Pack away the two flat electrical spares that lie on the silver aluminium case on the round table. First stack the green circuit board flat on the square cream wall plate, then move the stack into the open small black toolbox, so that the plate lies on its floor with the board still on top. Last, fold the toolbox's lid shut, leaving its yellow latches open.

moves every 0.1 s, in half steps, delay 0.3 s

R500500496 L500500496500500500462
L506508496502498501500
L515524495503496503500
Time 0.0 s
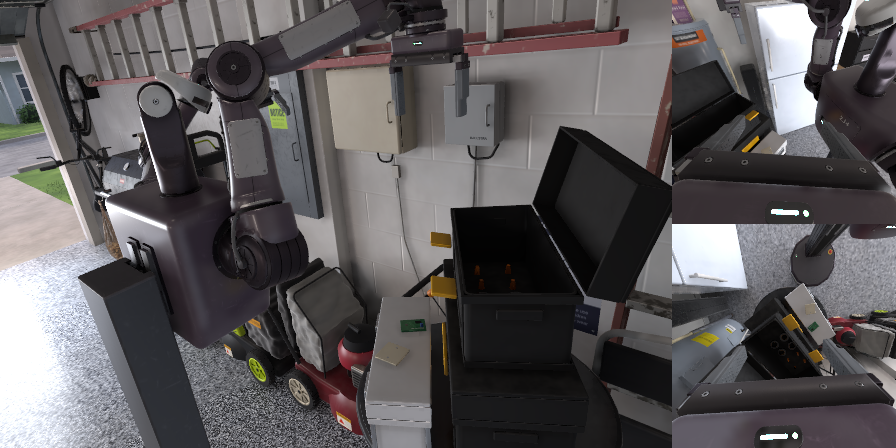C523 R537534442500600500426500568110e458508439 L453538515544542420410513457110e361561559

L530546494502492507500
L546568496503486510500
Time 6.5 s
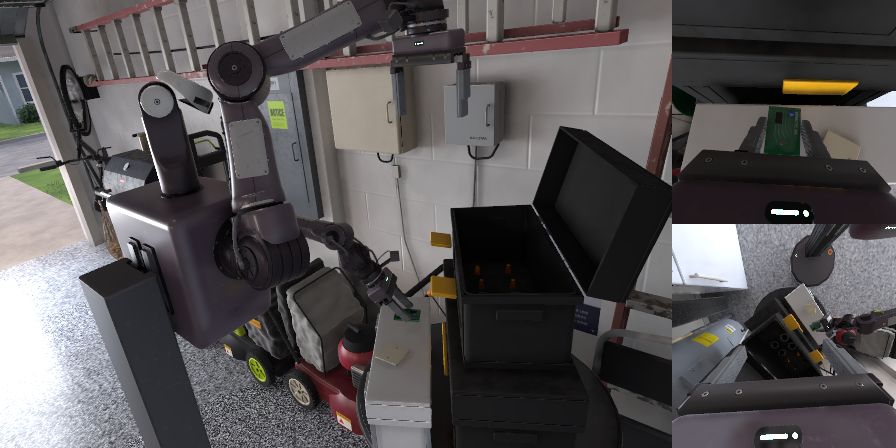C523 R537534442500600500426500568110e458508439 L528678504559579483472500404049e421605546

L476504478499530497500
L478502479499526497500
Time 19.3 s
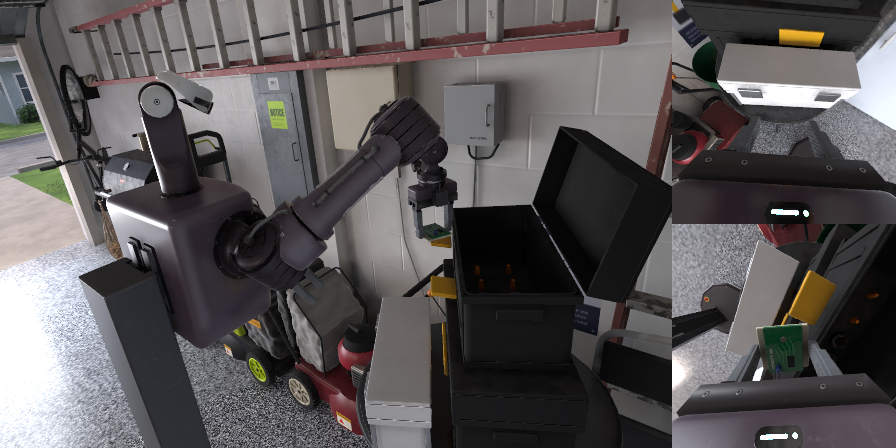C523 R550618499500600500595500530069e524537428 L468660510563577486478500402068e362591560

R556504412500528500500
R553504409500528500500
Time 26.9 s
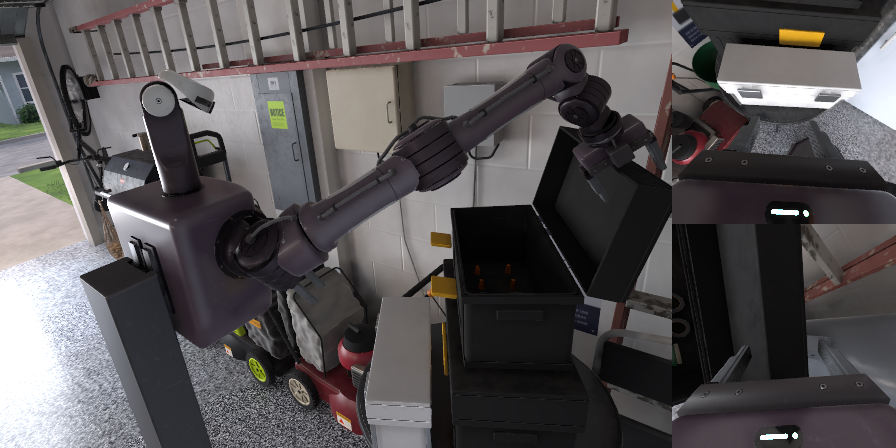C523 R637582454557581515582445485096e530544414 L468660510563577486478500402068e362591560

hold
hold
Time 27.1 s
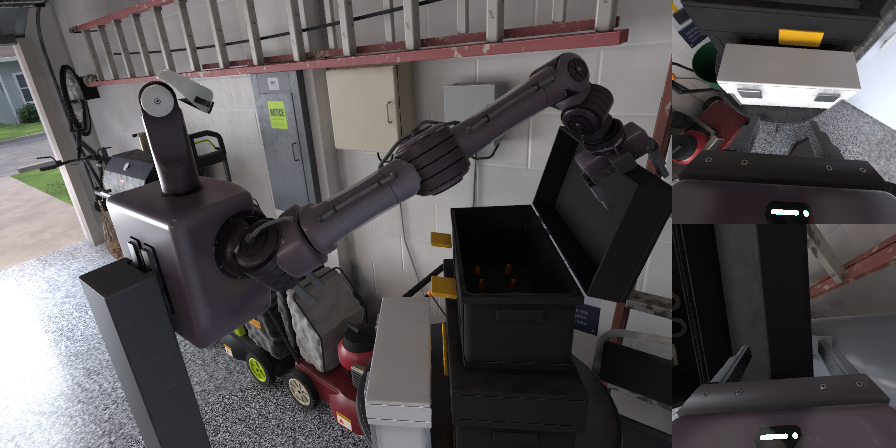C523 R637585454557580515582444485096e531546413 L468660510563577486478500402068e362591560

R482500504501500496500
R461494507502500494500e499504438
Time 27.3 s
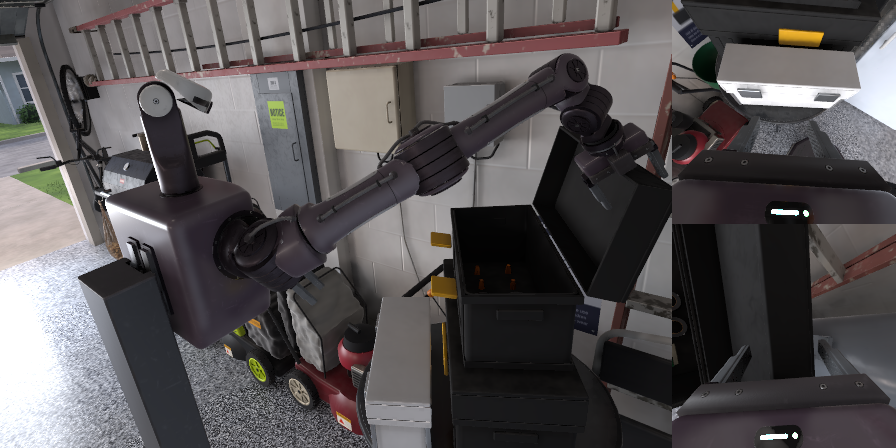C523 R637585454557581514582444486096e531546414 L468660510563577486478500402068e362591560

R435484510501498492500
R410478512500498489500
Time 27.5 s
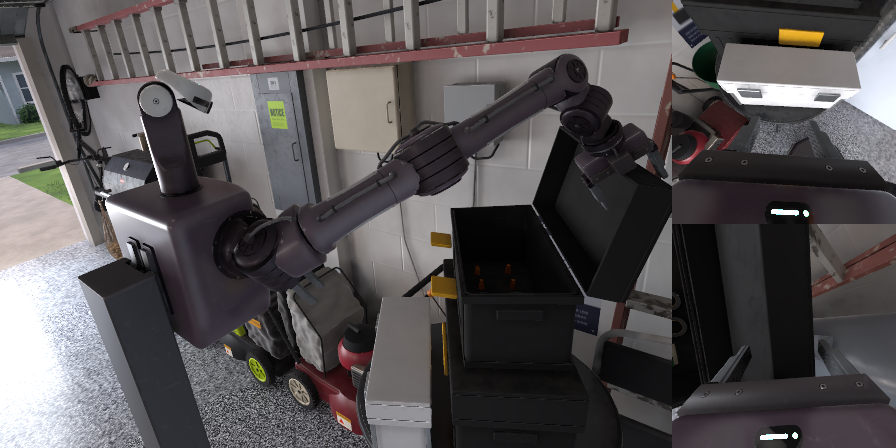C523 R637585454558581514582444486096e531546414 L468660510563577486478500402068e362591560

R396482517500498489500
R391490518499498491500
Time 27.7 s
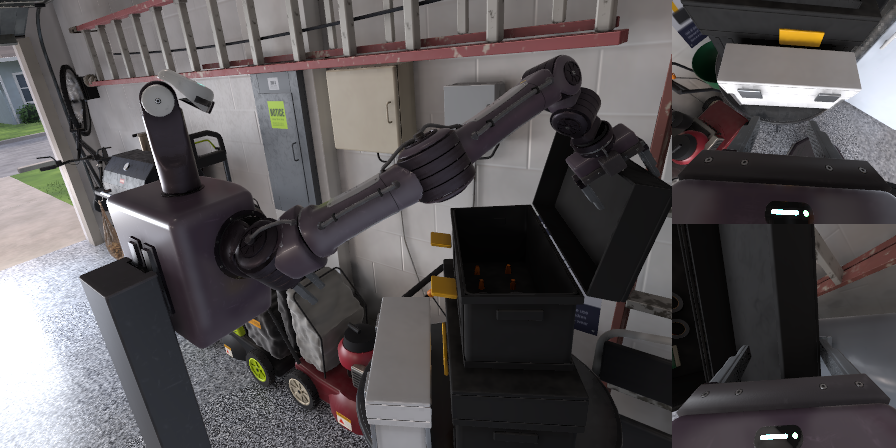C523 R633584455560579515580442485098e531546406 L469660510563577486478500402068e362591560

R396504517498498493500
R405516516498498493500 L502500501
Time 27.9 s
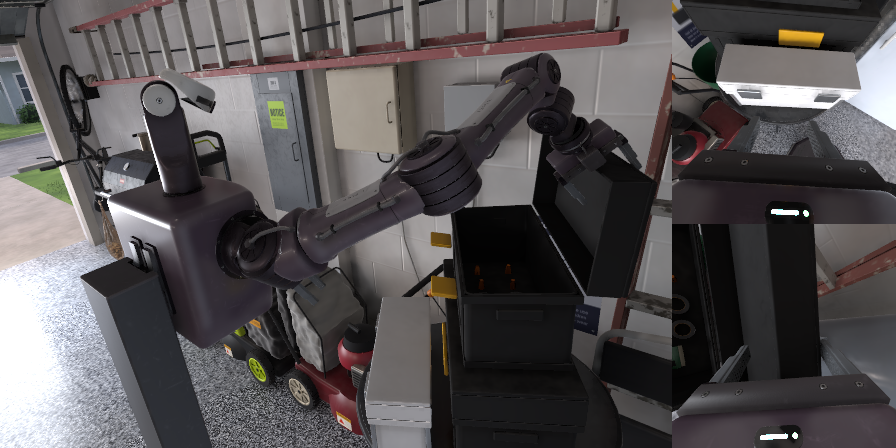C523 R624580457565574515576437486099e529546396 L469660510563577486478500402068e362591560

R409526516500498494500
R409530516500498494500e491498484
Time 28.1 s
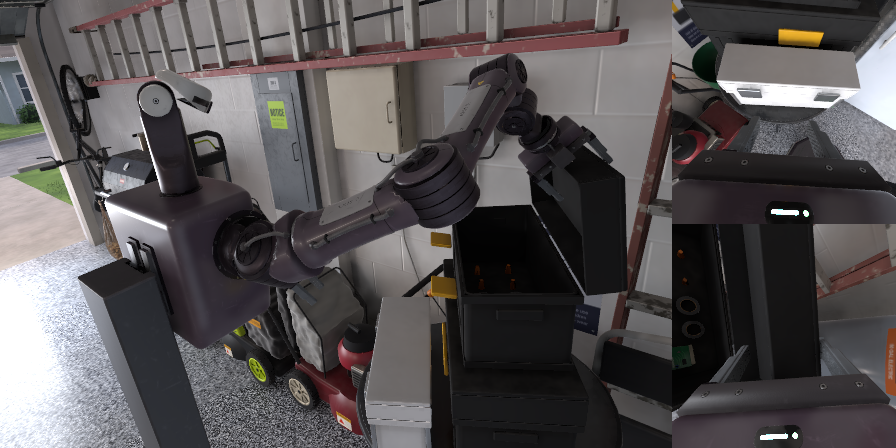C523 R612577459569570515572432486098e528548389 L467660510563577486478500402068e362591560

R409536516498498493500e486482491 L500498500
R408540517499498491500e486474497
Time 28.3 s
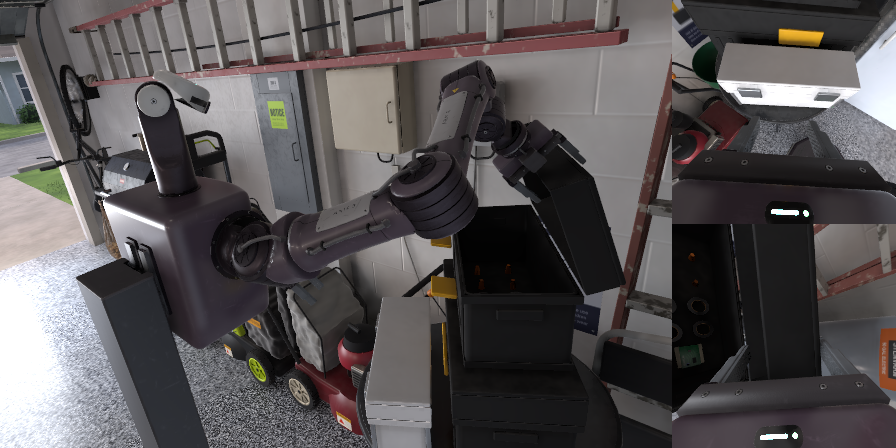C523 R601578461573567516569429487098e527550385 L468660510563577486478500402068e362591560

R411548516499498491500e489472507
R419554513498498489500e492470516
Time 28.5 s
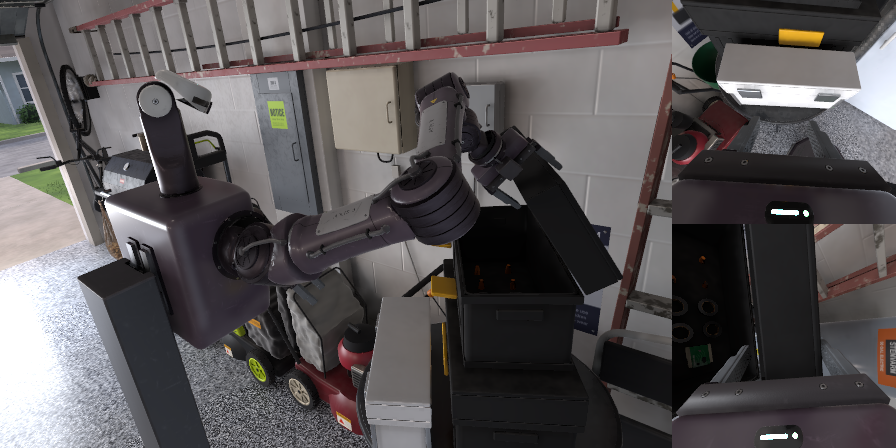C523 R592581463575564516566426488097e526550382 L468660510563577486478500402068e362591561

R434562512499498487500e500476528
R447566510499498487500e506478541
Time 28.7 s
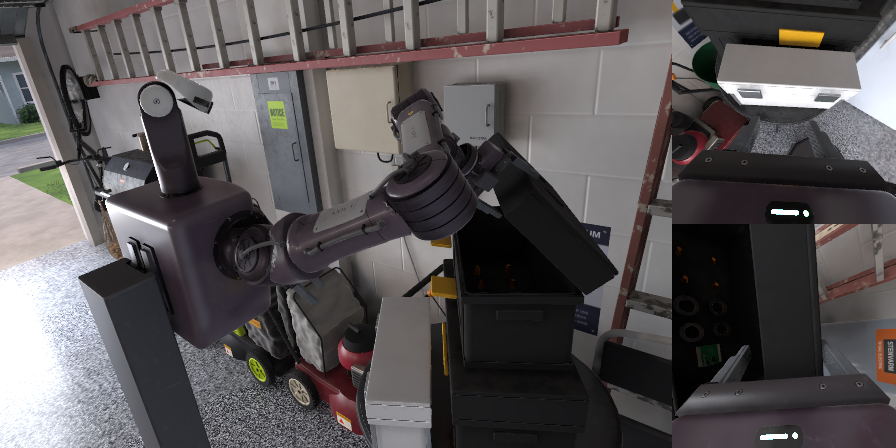C523 R582586465578561516563423488096e524548381 L468660510563577486478500402068e362591560

R459564508498498489500e508480548
R468556505500498489500e507480551
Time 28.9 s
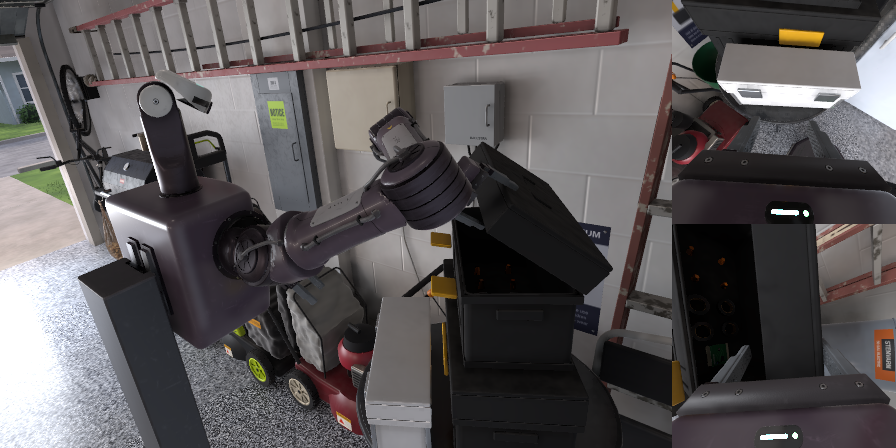C523 R574592467581557516559420489096e523545382 L468660510563577486478500402068e362591560

R473546503499498491500e506480553
R476538502498498493500e503480556
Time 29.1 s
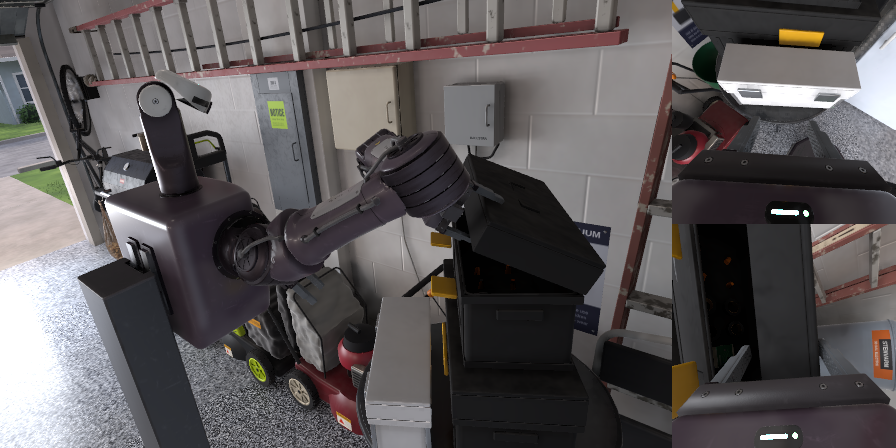C523 R569600468583553517555417490096e524543386 L468660510563577486478500402068e362591560

R478532502500500494500e500480558
R480524503500500496504e496480556
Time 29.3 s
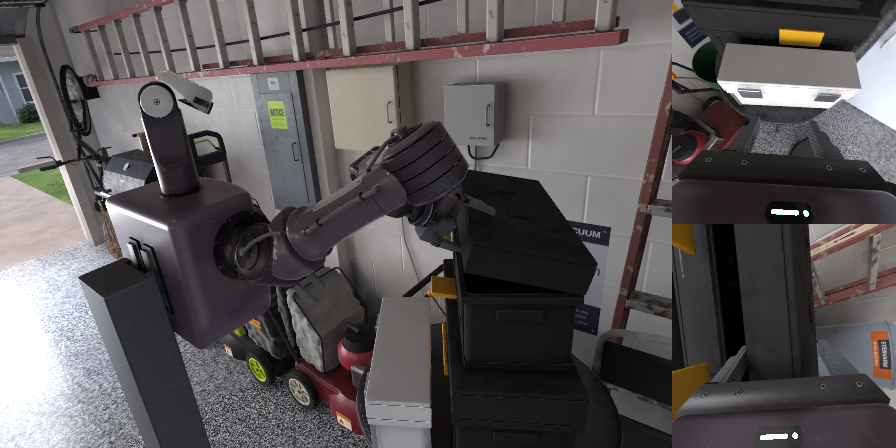C523 R566606469585549517551415491096e525540392 L468660510563577486478500402068e362591560

R473514503e486470557
R464504506500500500514e474458561
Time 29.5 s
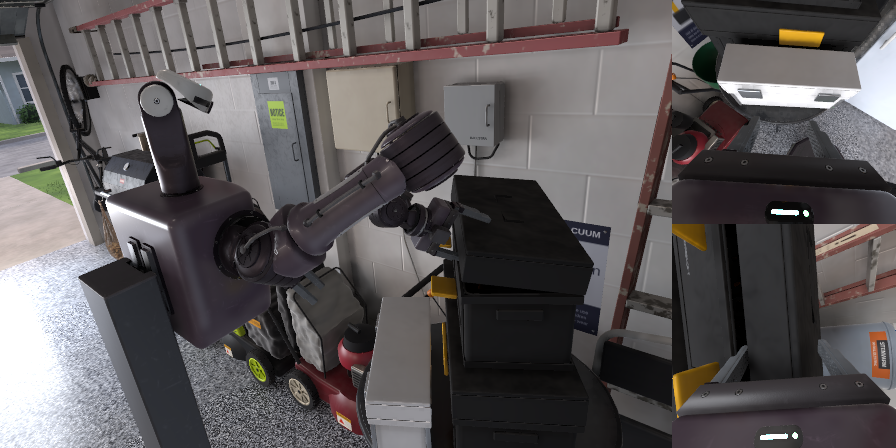C523 R564610469586547517549413491096e525538398 L468660510563577486478500402068e362591560

R450488509e455446564
R437470509e440438559
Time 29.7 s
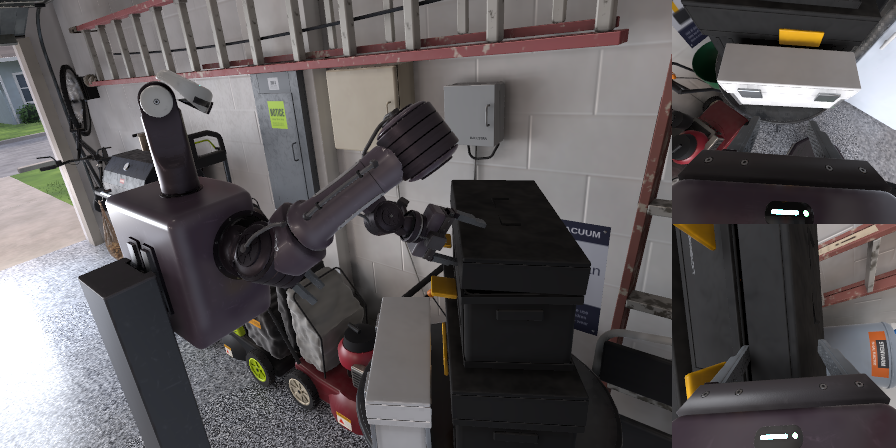C523 R562612469587546517548412492096e525536404 L468660510563577486478500402068e362591560

R433450509e432438535
R440440508e433446507
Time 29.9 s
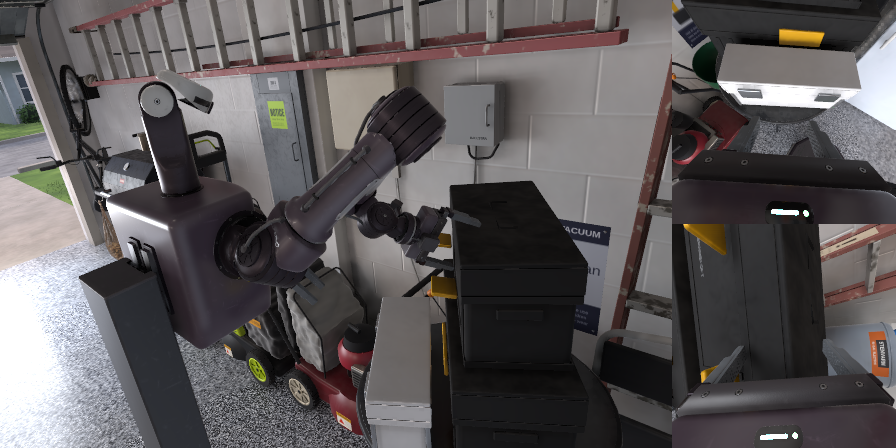C523 R558613470587546517548413491110e522531410 L468660510563577486478500402068e362591560

R456450505500500500500e449462494
R471466502e468478495
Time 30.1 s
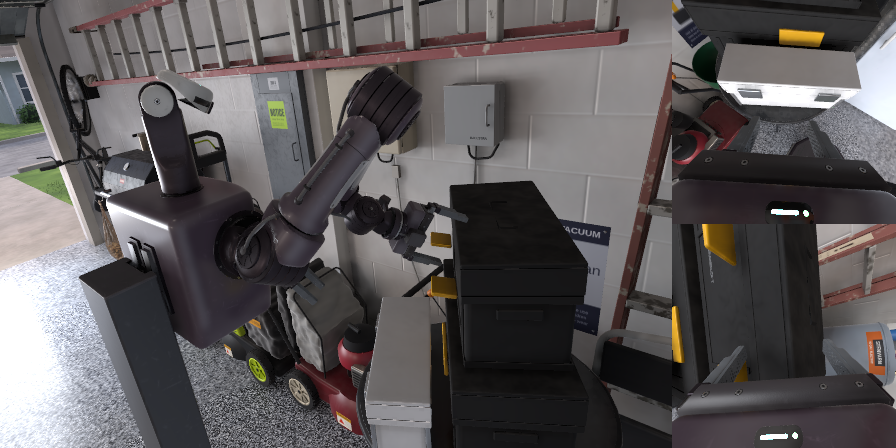C523 R550609471587546517548412492110e515524417 L468660510563577486478500402068e362591560

R487484500
hold
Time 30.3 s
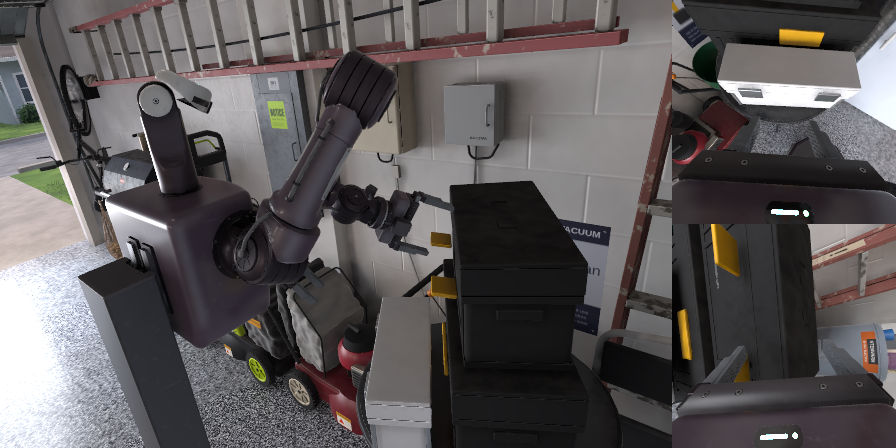C523 R544602473587545517547412491110e507517418 L468660510563577486478500402068e362591560

hold
hold
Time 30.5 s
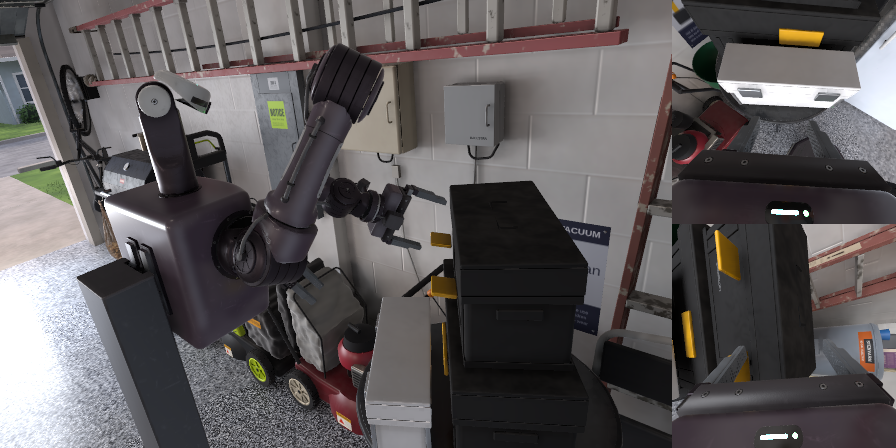C523 R541599473587545518547412491110e503515417 L468660510563577486478500402068e362591560

hold
R497496497
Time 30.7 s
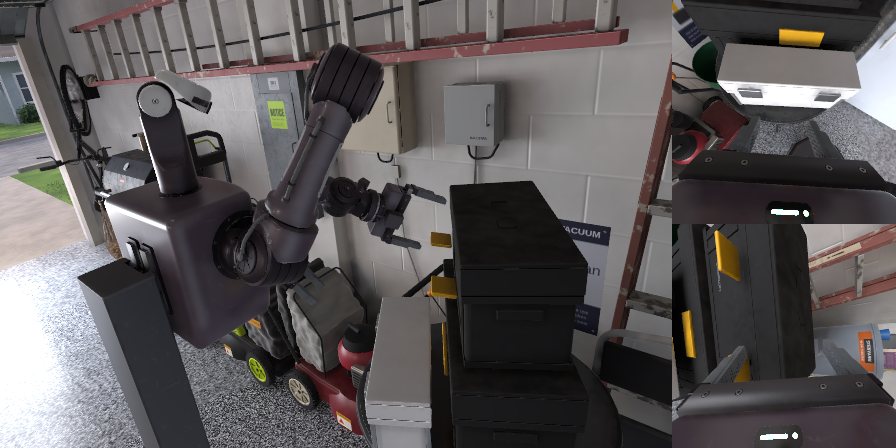C523 R542599473587546517548412491110e503514417 L468660510563577486478500402068e362591560

hold
hold
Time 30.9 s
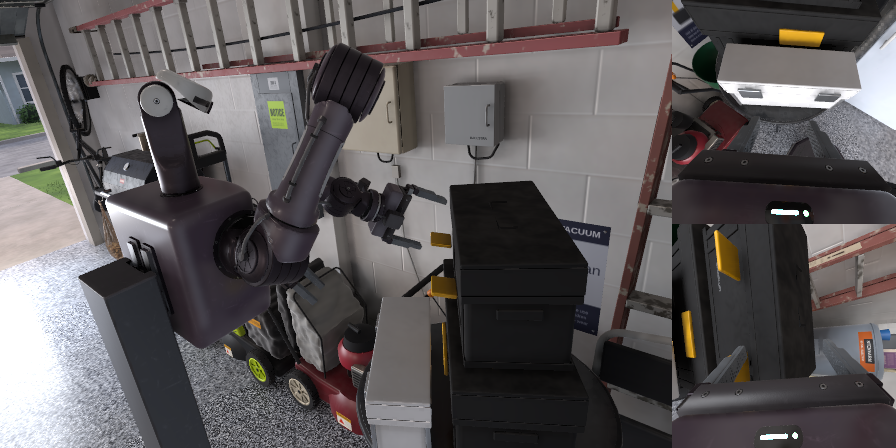C523 R542599473587546517548412492110e503514417 L468660510563577486478500402068e362591560

L501500498
hold
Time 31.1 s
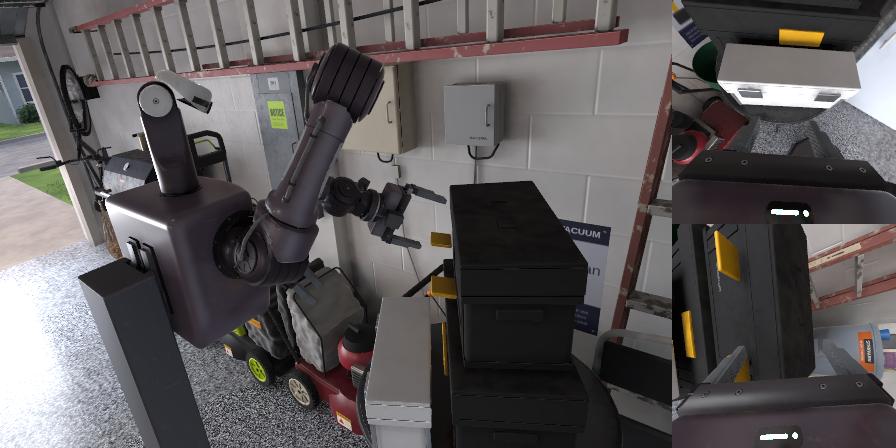C523 R542599473587546517548412491110e503514416 L468660510563577486478500402068e362591560

hold
hold
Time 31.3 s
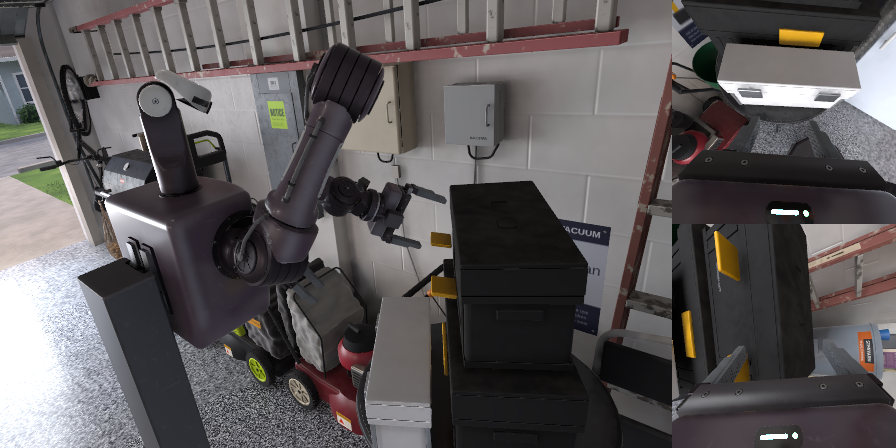C523 R542599473587546517548412491110e503514416 L468660510563577486478500402068e362591560

hold
hold
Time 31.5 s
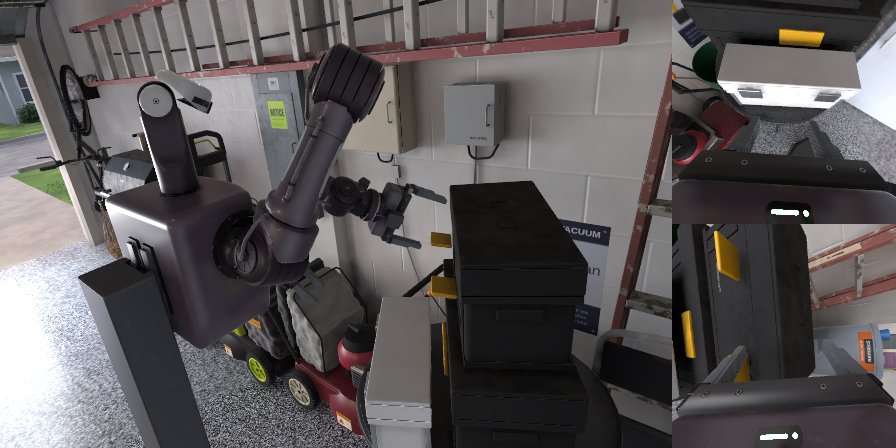C523 R542599473587546517548412492110e503514416 L468660510563577486478500402068e362591560

hold
hold
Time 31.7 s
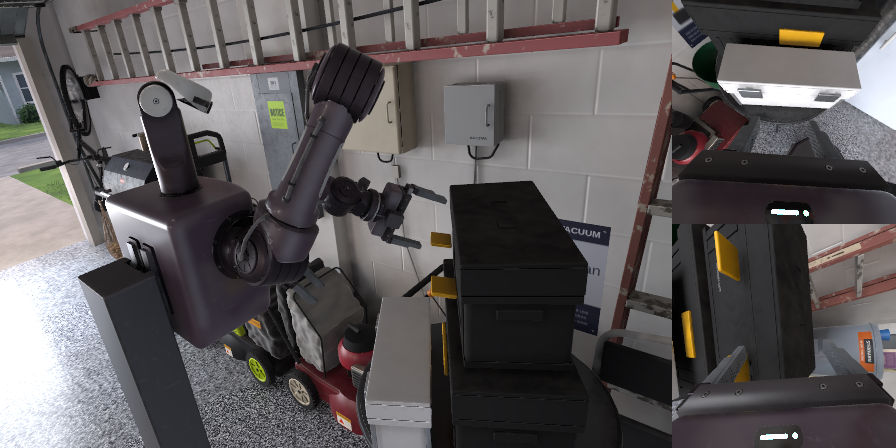C523 R542599473587546517548412491110e503514416 L468660510563577486478500402068e362591560

hold
hold
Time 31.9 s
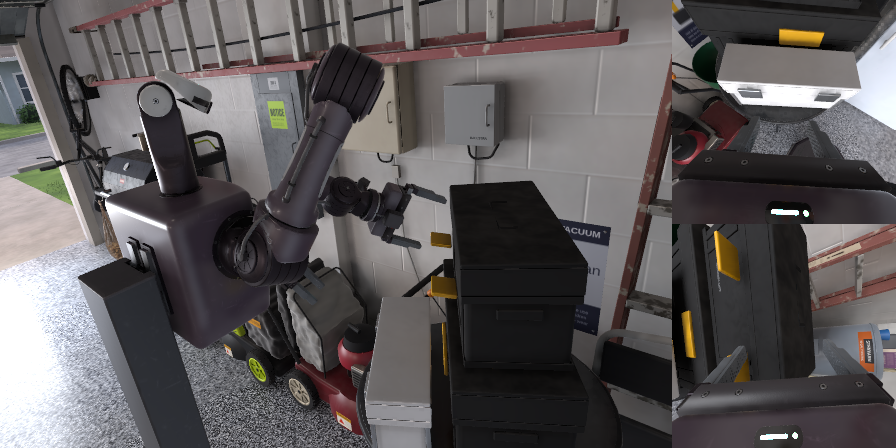C523 R542599473587546517548412491110e503514416 L468660510563577486478500402068e362591560

hold
hold
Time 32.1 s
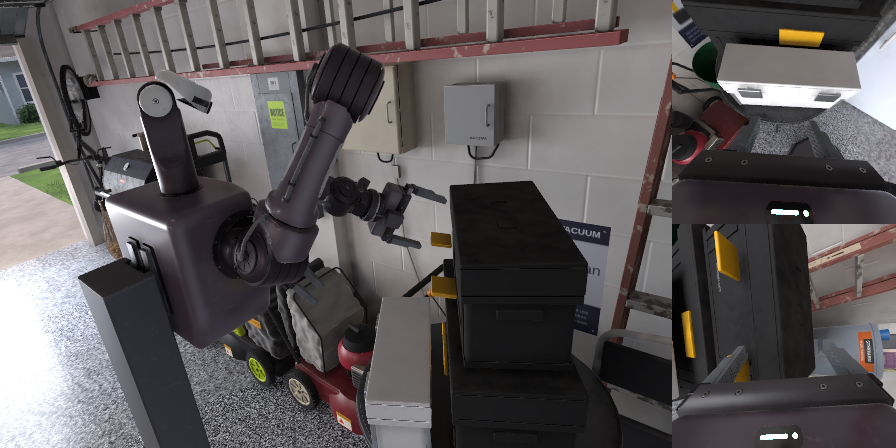C523 R542599473587546517548412491110e503514416 L468660510563577486478500402068e362591560

done
